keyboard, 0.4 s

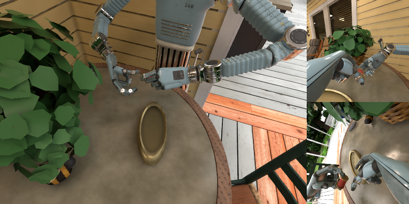R -46 504 561, 100 -1 -9, -7 59 -80, 60, tips 16 50 128, 25 127 127, 6 127 127, -10 63 72, -21 60 63. L 25 473 542, -41 75 52, 90 22 38, 16, tips 17 -61 128, 16 -117 127, 7 -69 80, -10 -65 58, -22 -62 51. Camera 1372, 5 75 66, 100 -7 0

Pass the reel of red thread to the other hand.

R> d3 s2 l1 L> d4 r4 w6 e2 x15
